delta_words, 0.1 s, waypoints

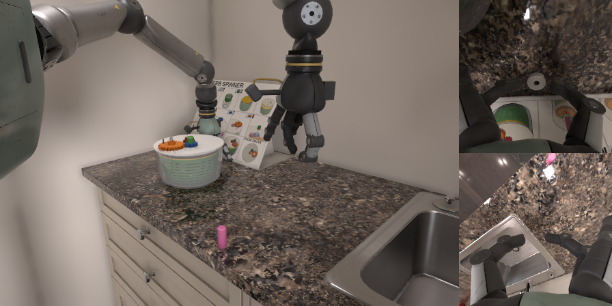R 118 187 546, -2 100 0, -22 -1 98, 30, tips 0 -25 129, 23 103 129, 0 22 131, -23 102 130. L -85 372 1117, -1 100 1, -59 -1 81, 42, tips 0 31 129, 23 -103 129, 0 -29 131, -23 -103 129. Base. Camera 386, -1 31 95, 100 2 0

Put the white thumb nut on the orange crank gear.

R right 0 open 1t500500500i500500500m500500499r500501499 L left 1 down 7 tipaway 0 close 1t500499500i500500500m500500500r500501500 B500500500
